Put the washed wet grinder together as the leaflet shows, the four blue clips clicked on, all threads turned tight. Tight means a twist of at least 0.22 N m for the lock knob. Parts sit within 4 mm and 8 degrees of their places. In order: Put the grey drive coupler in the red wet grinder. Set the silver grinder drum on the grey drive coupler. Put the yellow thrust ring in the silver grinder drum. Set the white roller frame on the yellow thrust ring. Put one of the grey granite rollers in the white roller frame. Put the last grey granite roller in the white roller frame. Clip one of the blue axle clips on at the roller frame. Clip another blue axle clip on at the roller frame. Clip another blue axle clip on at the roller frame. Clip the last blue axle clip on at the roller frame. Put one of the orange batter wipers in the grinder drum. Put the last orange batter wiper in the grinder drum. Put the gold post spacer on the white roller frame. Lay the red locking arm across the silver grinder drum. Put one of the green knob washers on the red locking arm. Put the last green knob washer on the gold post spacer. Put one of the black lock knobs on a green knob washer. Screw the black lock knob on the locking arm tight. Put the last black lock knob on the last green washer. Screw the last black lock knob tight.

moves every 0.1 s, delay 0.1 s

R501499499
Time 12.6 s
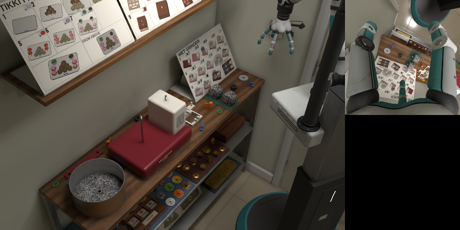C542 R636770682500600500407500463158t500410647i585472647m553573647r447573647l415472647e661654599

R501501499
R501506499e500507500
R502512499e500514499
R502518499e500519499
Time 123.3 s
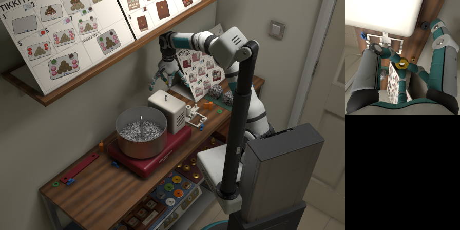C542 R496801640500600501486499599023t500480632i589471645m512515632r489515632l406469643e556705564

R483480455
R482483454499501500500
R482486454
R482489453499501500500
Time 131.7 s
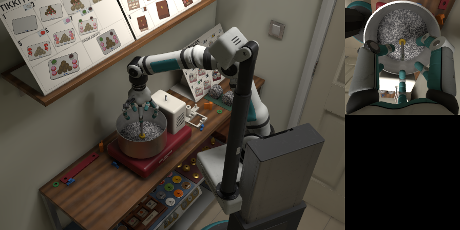C542 R466792574500600500489500599065t500459646i556482647m524533647r476533647l443482647e556696537

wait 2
Ri501500500m500501500
Rt500493502i505498501m504506502r496506502l496499501
Rt500481504i514495502m512517504r487519504l488496502
Rt500463503i521493501m523531502r480527502l477493501
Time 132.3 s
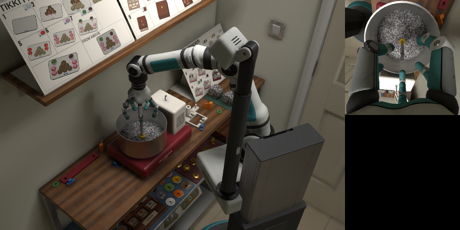C542 R466791575500600500489500599074t500455648i559481647m526536648r474536648l441481647e556696537

Rt500463499i520494500m523532498r476532498l477492499
Rt500473496i513496499m515521496r483523496l484495498
Rt500486496i509497498m509512496l492497498
hold
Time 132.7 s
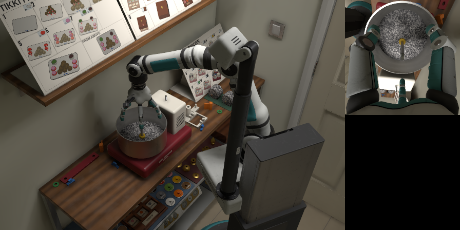C542 R466791575500600500489500599155t500414648i581474648m550569648r449570648l417473647e556696537

Rt500498500r499502499
Rt500498500
R502499501t500505500i498501500m499498500r501499500l502501500
R507495507t500510500i495502500m497495500r503496500l505502500
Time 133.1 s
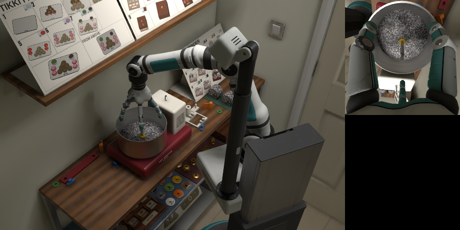C542 R466791575500600500489500599158t500410647i585472647m553573646r447573647l415472647e556696537

R513491516499500501500t500511500i492503500m495493500r505494500l508503500
R522488526t500509500i491503500m494492500r506492500l509503500
R529488534499499501500t500507500i490503500m494492500r506492500l509503500
R533491538498499502500t500505500i490503500m494492500r506492500l510503500
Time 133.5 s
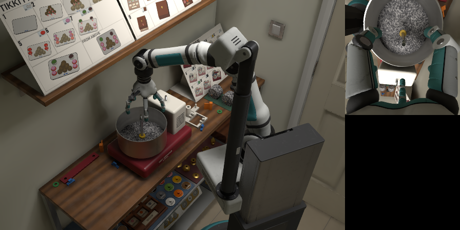C542 R473787583499600499489501599140t500423647i575476647m547564647r454564647l425476647e559695538

R536495538498499502500t500504500i490503500m494492500r506492500l510503500
R537497538498498502500t500505500i490503500m493491500r506491500l511503500
R537499537498498502500t500506500i489503500m493491500r506491500l511503500
R537502537497498502500t500507500i489503500m493491500r506491500l511504500
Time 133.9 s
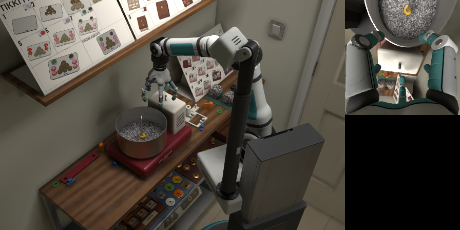C542 R488786600495600495487504599119t500430647i562480647m539553647r461554647l437479647e566693541

R537503537497498502500t500507500i489504500m493491500r506491500l510504500
R537505537498499502500t500508500i489504500m493491500r507491500l510504500
R537508537498499501500t500508500i489504500m493491500r507491500l511503500
R536511536498498501500t500509500i489504500m493490500r507491500l511503500
